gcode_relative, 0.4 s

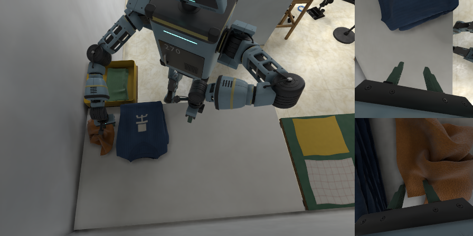R 559 -278 38, 4 -7 -100, 65 -75 8, 46. L 355 193 290, 13 1 -99, -98 -11 -13, 52. Base. Camera 679 267 1114, -32 -15 -94, -45 89 1

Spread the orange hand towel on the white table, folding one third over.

T1 G91 G1 X0.2 Y-0.7 Z-2.9
